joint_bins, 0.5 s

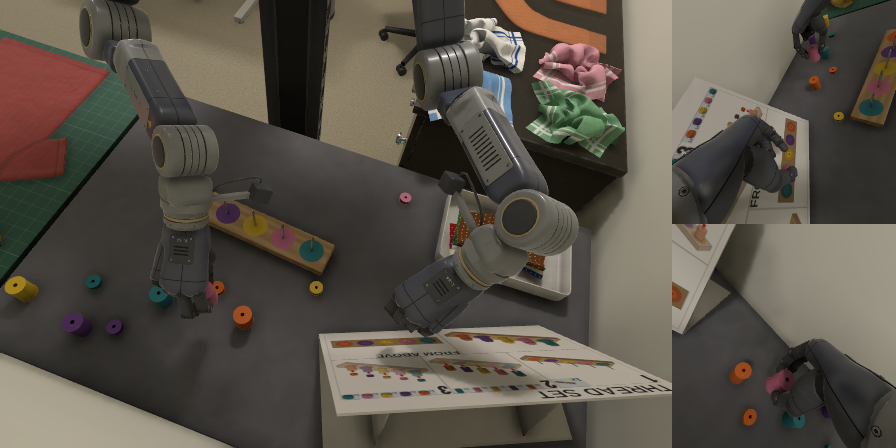R joints 1 41 -47 61 4 -60 41, 619 -9 104, 4 0 -100, 100 7 4, 24, tips 15 27 124, 24 66 125, 6 66 125, -10 42 56, -22 41 52. L joints 27 50 -13 47 41 -87 -65, 599 307 147, -11 2 -99, -64 76 8, 14, tips 15 -26 125, 15 -67 125, 6 -43 74, -10 -40 66, -21 -39 59. Torso joints 717. Base. Camera 819 173 740, -50 1 -87, -14 99 9

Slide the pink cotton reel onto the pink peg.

124 109 122 174 114 96 138 25 127 127 128 128 128 128 128 128 128 128 129 127 128 129 127 128 128 128 128 128 128 128 37 128 128 128 128 128 128 128 128 128 128 128 128 128 128 128 128 128 128 128
